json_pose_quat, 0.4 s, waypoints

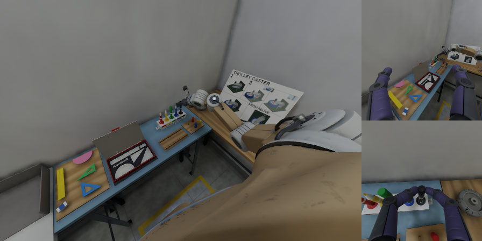R 595 -436 1002, 78 -8 -62, -10 -100 0, 11, tips 0 -14 146, 0 13 146. L 328 311 1227, 62 -78 -7, -78 -62 8, 126, tips 0 75 146, 0 -74 147. Base. Head -37 46. Camera 78 -47 1499, 56 -42 -72, -60 -80 0
{"right": {"position": [0.595, -0.436, 1.002], "rotation": [0.022, 0.900, -0.044, 0.434], "gripper": 0.011, "thumb": [0.000, -0.014, 0.146], "index": [0.000, 0.013, 0.146]}, "left": {"position": [0.328, 0.311, 1.227], "rotation": [0.322, 0.671, -0.292, 0.601], "gripper": 0.126, "thumb": [0.000, 0.075, 0.146], "index": [0.000, -0.074, 0.147]}, "base": [0.000, 0.000, 0.000], "head": [-0.641, 0.802]}

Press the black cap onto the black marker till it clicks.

{"right": {"position": [0.595, -0.436, 1.012], "rotation": [0.022, 0.901, -0.044, 0.431], "gripper": 0.000, "thumb": [0.000, -0.004, 0.142], "index": [0.000, -0.002, 0.140]}, "left": {"position": [0.329, 0.311, 1.226], "rotation": [0.321, 0.671, -0.292, 0.601]}, "base": [0.001, 0.000, 0.000], "head": [-0.640, 0.799]}
